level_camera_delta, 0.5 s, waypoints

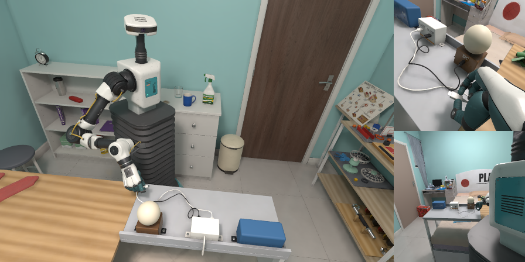R -202 784 689, 37 92 10, 29 -1 -96, 2, tips 19 33 106, 19 57 109, 7 45 62, -11 43 56, -22 41 51. Base. Camera 842, 3 54 84, 100 -6 0

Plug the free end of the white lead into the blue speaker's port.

R500501499500500501498t499501499i501495497m500500502r500500501l501500501
